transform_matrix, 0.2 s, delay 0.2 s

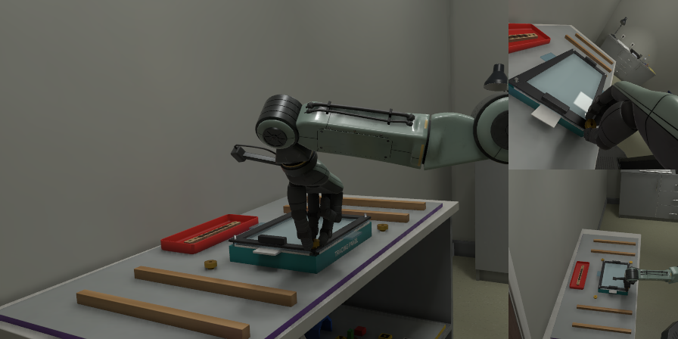R 587 -157 78, 1 0 -100, -38 -93 0, 15, tips 19 38 148, 31 72 150, 7 72 149, -13 52 67. Base. Camera 451 879 370, 22 -96 -15, -97 -22 -6
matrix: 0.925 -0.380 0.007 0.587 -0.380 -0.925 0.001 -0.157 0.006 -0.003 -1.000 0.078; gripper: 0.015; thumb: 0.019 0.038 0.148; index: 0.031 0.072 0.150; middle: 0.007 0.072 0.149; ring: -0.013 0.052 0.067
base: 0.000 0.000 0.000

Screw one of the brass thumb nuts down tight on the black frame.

matrix: 0.932 -0.363 -0.003 0.589 -0.363 -0.932 0.002 -0.158 -0.004 -0.001 -1.000 0.079; thumb: 0.019 0.037 0.148; index: 0.031 0.073 0.150; middle: 0.007 0.073 0.149
